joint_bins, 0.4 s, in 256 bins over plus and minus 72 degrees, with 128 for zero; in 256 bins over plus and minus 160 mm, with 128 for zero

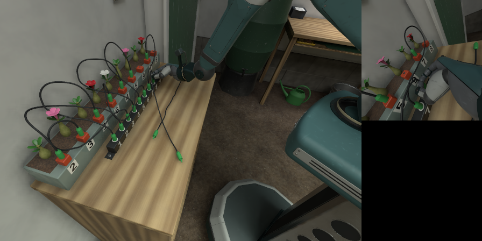R joints -19 51 109 -43 91, 672 244 910, 48 80 -36, 76 -59 -28, 0, tips 18 39 106, 20 49 107, 6 45 63. Torso joints 657. Base. Camera 112 580 1335, 50 -47 -72, -64 -77 6

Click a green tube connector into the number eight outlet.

128 131 126 127 128 0 128 128 128 128 128 128 128 128 128 128 128 128 128
